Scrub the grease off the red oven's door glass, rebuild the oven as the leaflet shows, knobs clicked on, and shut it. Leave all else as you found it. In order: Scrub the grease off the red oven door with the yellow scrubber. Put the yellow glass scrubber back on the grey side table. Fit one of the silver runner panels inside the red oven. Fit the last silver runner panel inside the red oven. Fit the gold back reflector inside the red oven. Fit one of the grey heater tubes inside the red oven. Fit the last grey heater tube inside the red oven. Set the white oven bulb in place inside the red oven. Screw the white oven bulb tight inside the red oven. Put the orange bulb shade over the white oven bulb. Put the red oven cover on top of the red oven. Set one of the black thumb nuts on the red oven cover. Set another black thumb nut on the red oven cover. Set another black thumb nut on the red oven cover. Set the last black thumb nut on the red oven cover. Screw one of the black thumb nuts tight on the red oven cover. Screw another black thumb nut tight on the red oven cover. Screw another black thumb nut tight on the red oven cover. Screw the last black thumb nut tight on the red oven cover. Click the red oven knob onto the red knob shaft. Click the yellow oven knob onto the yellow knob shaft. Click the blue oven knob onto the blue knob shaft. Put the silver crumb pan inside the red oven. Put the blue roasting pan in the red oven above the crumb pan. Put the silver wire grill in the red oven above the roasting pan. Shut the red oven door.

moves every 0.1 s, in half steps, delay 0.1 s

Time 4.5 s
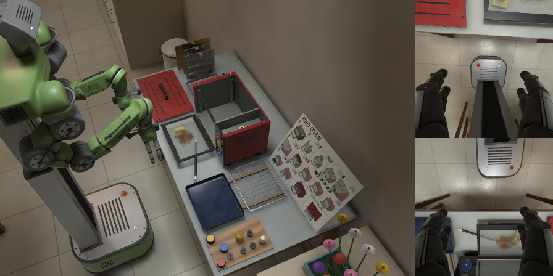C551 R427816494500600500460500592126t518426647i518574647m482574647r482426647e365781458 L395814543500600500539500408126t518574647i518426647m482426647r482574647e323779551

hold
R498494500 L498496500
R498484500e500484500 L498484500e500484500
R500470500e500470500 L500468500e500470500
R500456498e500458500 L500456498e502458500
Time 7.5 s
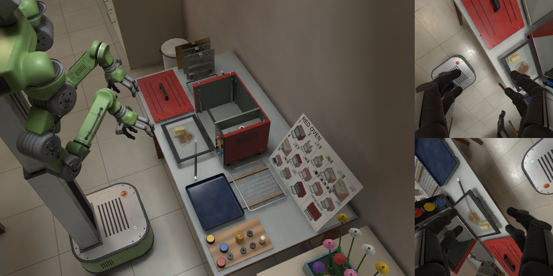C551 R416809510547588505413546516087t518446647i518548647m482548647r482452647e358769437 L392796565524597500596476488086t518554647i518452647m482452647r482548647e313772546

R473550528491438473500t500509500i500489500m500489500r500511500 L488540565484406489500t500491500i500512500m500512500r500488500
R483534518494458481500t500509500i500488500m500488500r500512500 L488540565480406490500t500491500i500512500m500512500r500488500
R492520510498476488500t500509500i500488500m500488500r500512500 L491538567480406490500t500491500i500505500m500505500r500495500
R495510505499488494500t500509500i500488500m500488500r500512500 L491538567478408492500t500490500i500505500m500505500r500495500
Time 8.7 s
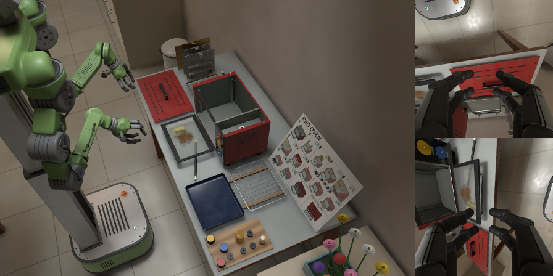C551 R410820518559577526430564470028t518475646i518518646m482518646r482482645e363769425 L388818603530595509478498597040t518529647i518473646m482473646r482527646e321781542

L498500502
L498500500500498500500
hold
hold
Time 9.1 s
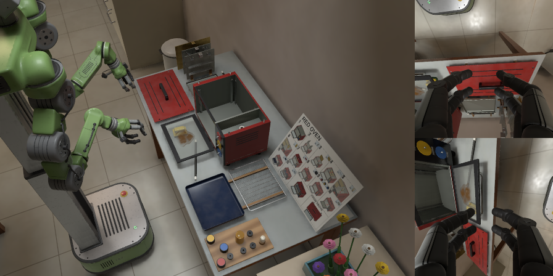C551 R410820518559577526430564470030t518477647i518522647m482523647r482477647e363769425 L387819605530595508472500596042t518529647i518471647m482472646r482529647e322781542

hold
B502497500
B509488499
B518476497
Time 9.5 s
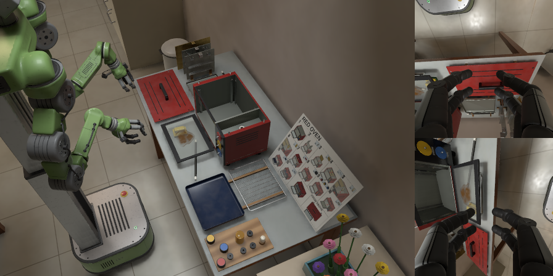C551 R410820517559576526430564470030t518477647i518523647m482523647r482477647e364769425 L388819604530595508472500596042t518529647i518471647m482472646r482529647e322781542

B526465496
B532458495
B535454495
B534455495
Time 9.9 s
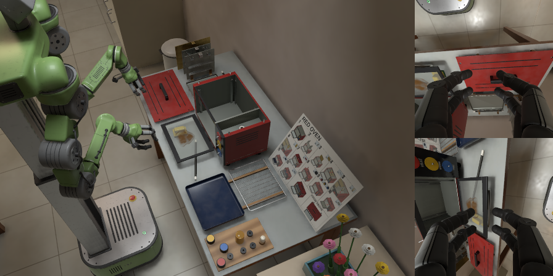C551 R428820506559577525429564471030t518477647i518523647m482523647r482477647e377769416 L406819594530595508473500596042t518529647i518471647m482472646r482529647e337781534

B530460496
B524469496
B515480497
hold
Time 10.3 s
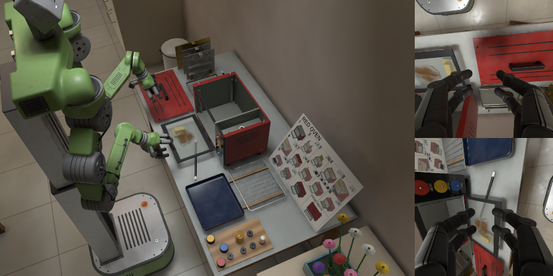C551 R446821495559577525429564472030t518477647i518523647m482523647r482477647e395769405 L426819582529595508474499597042t518529647i518471647m482471646r482529647e356781523

hold
hold
hold
R504500497
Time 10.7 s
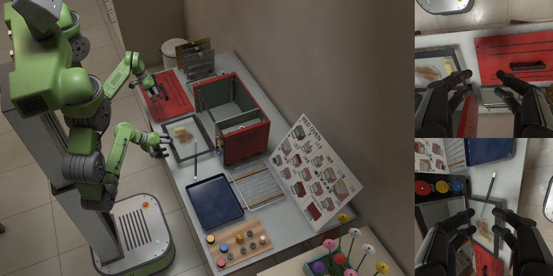C551 R445820495560576524429565471030t518477647i518523647m482523647r482477647e397769404 L424819583530595508474500597042t518529647i518471647m482471646r482529647e358781522

hold
hold
hold
hold
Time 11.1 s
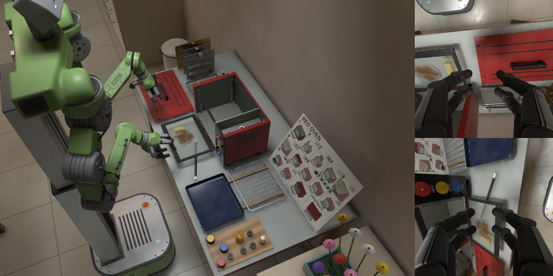C551 R446820495559577524429564472030t518477647i518523647m482523647r482477647e397769404 L426819582529595508474500597042t518529647i518471647m482471646r482529647e358781522

hold
hold
hold
hold
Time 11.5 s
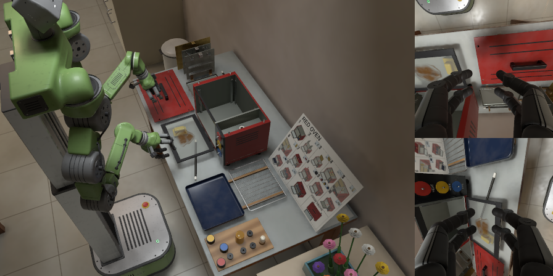C551 R446820495560577524429564472030t518477647i518523647m482523647r482477647e397769404 L425819582530595508474500597042t518529647i518471647m482471646r482529647e358781522

hold
hold
hold
R502522500
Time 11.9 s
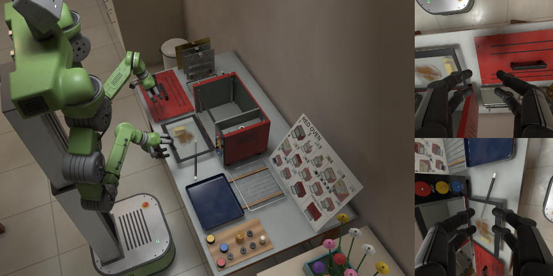C551 R446820495560577524429564472030t518477647i518523647m482523647r482477647e397769404 L426819582530595508474500597042t518529647i518471647m482471646r482529647e358781522

R506546501
R510574500
R513594502
R515598503
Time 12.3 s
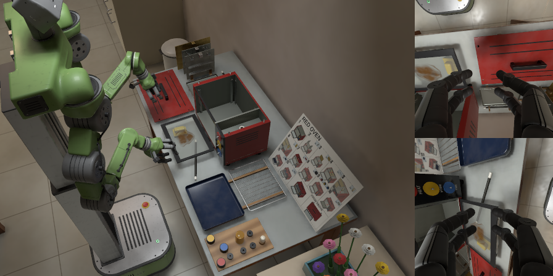C551 R448832495560577524429564472030t518477647i518523647m482523647r482477647e396771405 L425819582530595508474500597042t518529647i518471647m482471646r482529647e358781522

R520588506
R533562512
R544528518
R538482515
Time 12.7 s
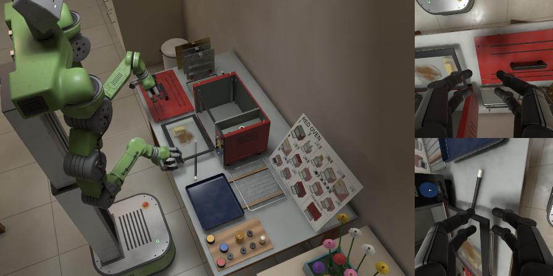C551 R454848497560577524429564472030t518477647i518523647m482523647r482477647e394775412 L425819582530595508474500597042t518529647i518471647m482471646r482529647e358781522

R524442510
R520414508
R522402510m500492499
R531400512m500490498
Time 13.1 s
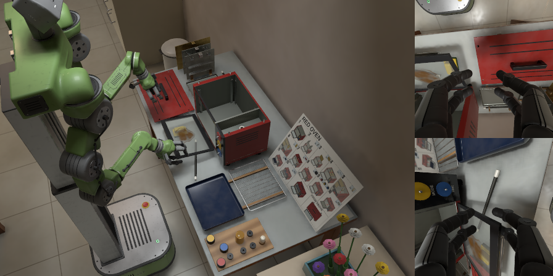C551 R459836499559577524429564471030t518477647i518523647m482530648r482477647e392775414 L425819582530595508474500597042t518529647i518471647m482471646r482529647e358781522

R540406517m500489498
R549412523498500502500m500488497
R560418527496500509500m500488497 L502502498
R571430531490502520500m500488497 L507510484
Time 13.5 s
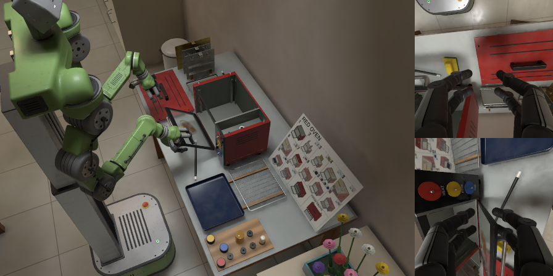C551 R468818503558578524428562471030t518477647i518523647m482526647r482477647e392774420 L425819582530595508474500597042t518529647i518471647m482471646r482529647e358781522

R576440532486502531500 L514520467
R567454528486500533500m500492498 L526534446
R549470521489500527500m500494499 L537544428
R524482510495500515500 L549550417
